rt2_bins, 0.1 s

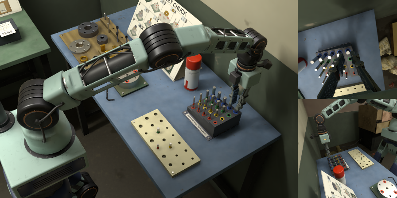R 677 -118 106, 1 1 -100, 0 -100 -1, 22. Base. Camera -52 -704 1080, 35 58 -74, 85 -52 -1

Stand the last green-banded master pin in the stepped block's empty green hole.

0 114 133 131 128 128 128 215 128 128 128
